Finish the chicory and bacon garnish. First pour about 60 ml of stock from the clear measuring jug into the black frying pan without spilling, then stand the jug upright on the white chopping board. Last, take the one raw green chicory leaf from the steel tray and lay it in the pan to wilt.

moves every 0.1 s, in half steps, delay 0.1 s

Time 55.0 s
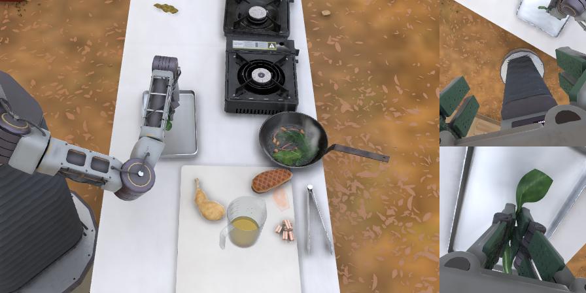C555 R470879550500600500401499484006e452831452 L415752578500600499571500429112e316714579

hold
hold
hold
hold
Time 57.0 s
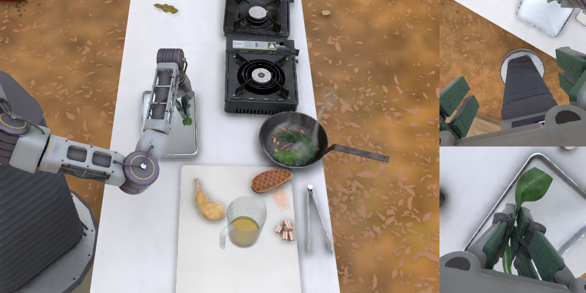C555 R486870547517598493411512456006e456823453 L416752578500600499571500429112e316714579

R564488486491468481500
R566492484488470481500
R566494484489470479500
R566496484491470481500
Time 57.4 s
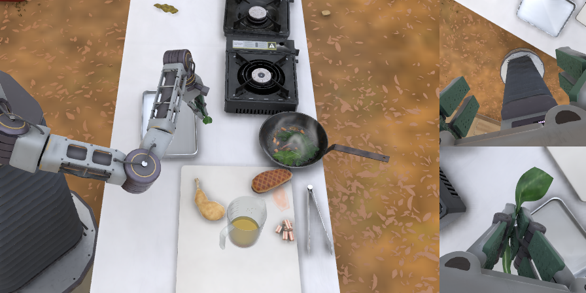C555 R500867544532594491426519436006e458819452 L416752578500600499571500429112e315714579

R564494486491470481500
R566494484491468481500e507482490
R566494484491468481500
R566494484489470482500
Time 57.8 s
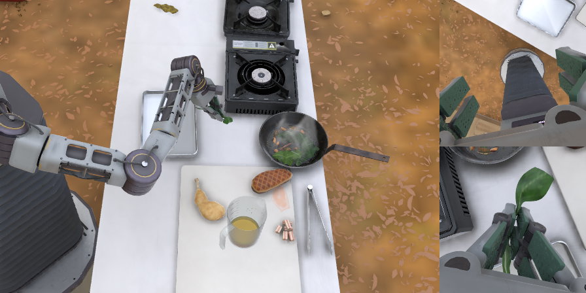C555 R515867540547588493446522419006e459816448 L416752578500600499571500429112e315714579

R567494486489470482500
R566496487491468481500
R564496486491468481500
R564494486491470481500
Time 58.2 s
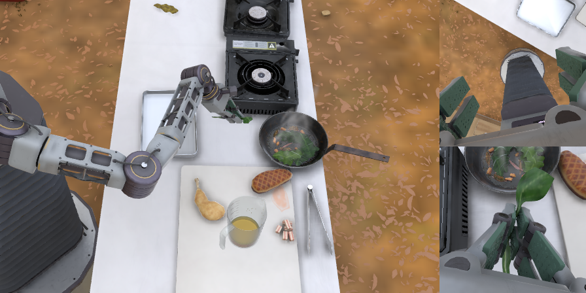C555 R530867537559581498469521407006e459814445 L416752578500600499571500429112e315714579

R566494484491470481500
R566496484492468482500
R564496486492468482500
R563494484491470481500
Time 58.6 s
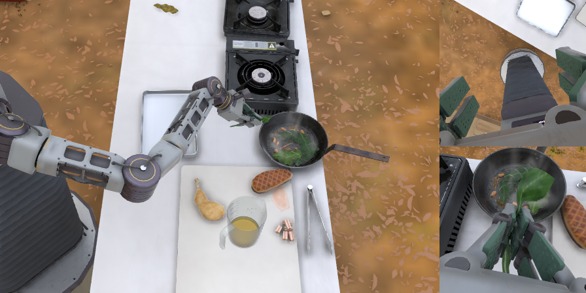C555 R545867534569572508494516401006e459812441 L416752578500600499571500429112e315714579

R564496486491470481500
R566500487489468482500
R566510487491468483500
R565534491492474485500
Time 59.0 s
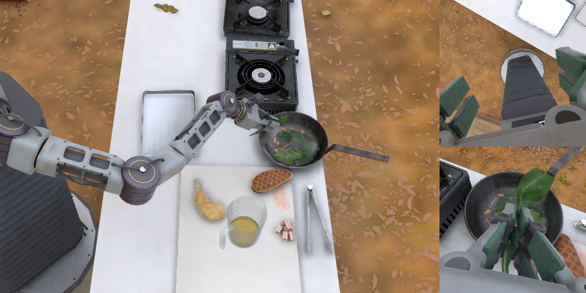C555 R560867531575564519519507402006e459812440 L415752578500600499571500429112e315714579

R559560497494480486500
R544572502497486492500
R527570503
R513554504501498499500
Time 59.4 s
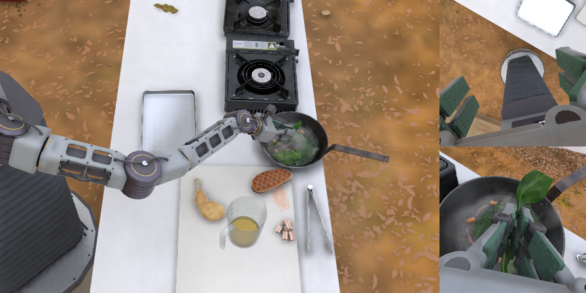C555 R574879530576558528535499406006e458816448 L416752578500600500571500429112e315714579

R506536503
R500516500
hold
hold
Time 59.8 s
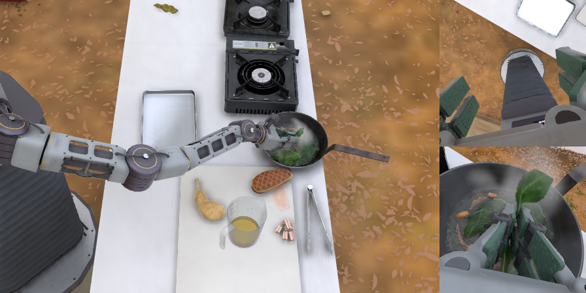C555 R577888530576558529536499407006e457820455 L415752578500600499571500429112e315714579

hold
hold
hold
R494494500
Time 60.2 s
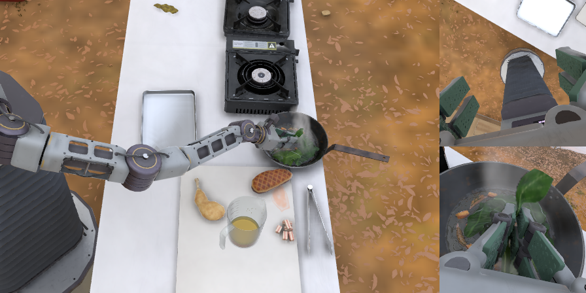C555 R577888530576558529536500407006e457820455 L415752578500600499571500429112e315714579

hold
R493494499
hold
R496496499
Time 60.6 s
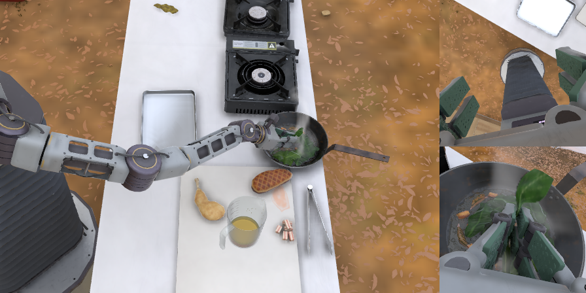C555 R576888530576558529536500407006e457820455 L415752578500600499571500429112e315714579

hold
hold
hold
hold
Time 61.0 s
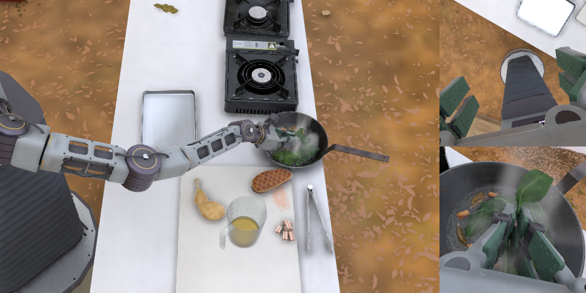C555 R576888530576558529536500407006e457820455 L416752578500600499571500429112e315714579

hold
hold
hold
hold
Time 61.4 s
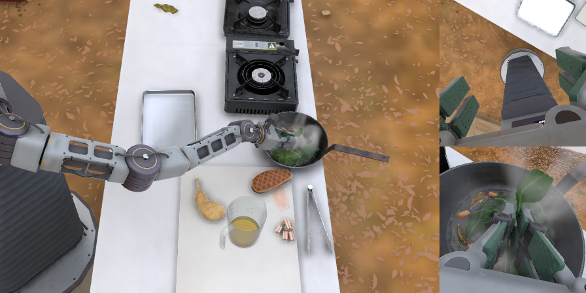C555 R576888530576558529536500407006e457820455 L416752578500600499571500429112e315714579

hold
hold
hold
hold
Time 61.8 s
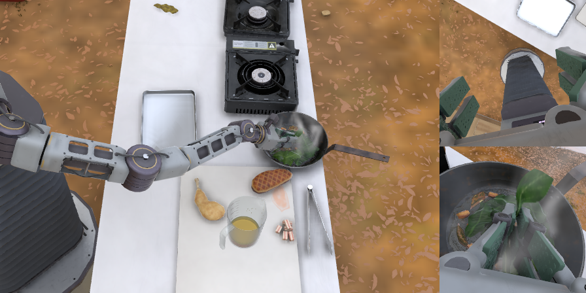C555 R576888530576558529536500407006e457820455 L416752578500600499571500429112e315714579

hold
hold
hold
hold
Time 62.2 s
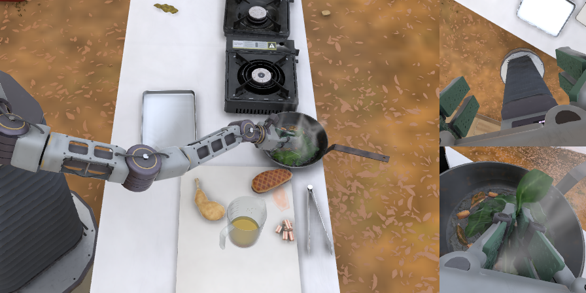C555 R576888530576558529536500407006e457820455 L416752578500600499571500429112e315714579

hold
hold
hold
hold
